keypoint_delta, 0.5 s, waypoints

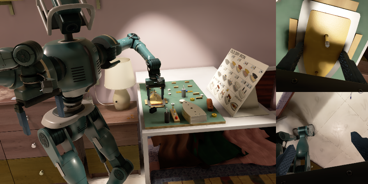R -303 328 616, 0 100 0, -56 0 -83, 110. L 70 565 1281, 0 100 0, -100 0 -4, 71. Base. Camera 603, -2 38 93, 100 6 0

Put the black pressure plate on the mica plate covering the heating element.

R500500500 L501499499483500500513500503 B500500500
